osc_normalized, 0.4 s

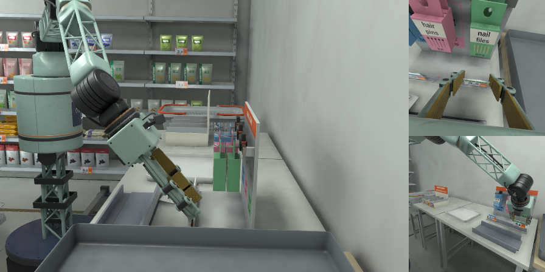R 732 -934 93, 65 0 -76, 0 -100 0, 78. Base. Camera 780 -1811 458, -2 97 -22, 100 2 2

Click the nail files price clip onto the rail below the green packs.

[0.003, -0.003, -0.091, 0.000, 0.000, 0.000, 0.18, 0.000, 0.000, 0.000]
